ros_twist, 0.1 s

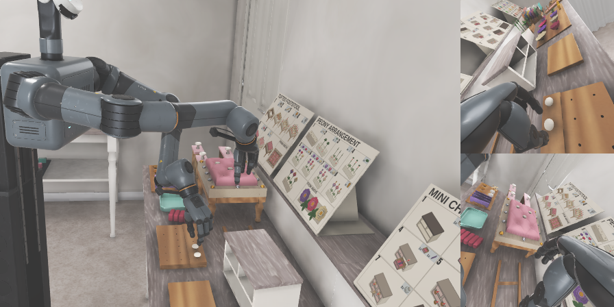R 652 12 277, -1 0 -100, 23 97 0, 76, tips 17 1 124, 28 93 125, 6 93 125, -13 40 66. L 528 -44 64, 6 7 -100, -72 69 1, 17, tips 17 -23 124, 26 -70 125, 6 -44 74, -13 -40 66. Base. Camera 677 -1238 759, -5 95 -32, 99 8 8

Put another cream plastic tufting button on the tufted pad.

right_twist: {linear: {x: 0.000, y: 0.000, z: 0.000}, angular: {x: 0.00, y: 0.00, z: 0.00}}
right_gripper: {position: 0.076}
right_thumb: {thumb_x: 0.000, thumb_y: 0.000, thumb_z: 0.000}
right_index: {index_x: 0.000, index_y: 0.000, index_z: 0.000}
right_middle: {middle_x: 0.000, middle_y: 0.000, middle_z: 0.000}
right_ring: {ring_x: 0.000, ring_y: 0.000, ring_z: 0.000}
left_twist: {linear: {x: 0.000, y: -0.004, z: -0.002}, angular: {x: -0.01, y: -0.03, z: 0.00}}
left_gripper: {position: 0.018}
left_thumb: {thumb_x: 0.000, thumb_y: 0.000, thumb_z: 0.000}
left_index: {index_x: 0.000, index_y: 0.000, index_z: 0.000}
left_middle: {middle_x: 0.000, middle_y: 0.000, middle_z: 0.000}
left_ring: {ring_x: 0.000, ring_y: 0.000, ring_z: 0.000}
cmd_vel: {linear: {x: 0.000, y: 0.000}, angular: {z: 0.00}}
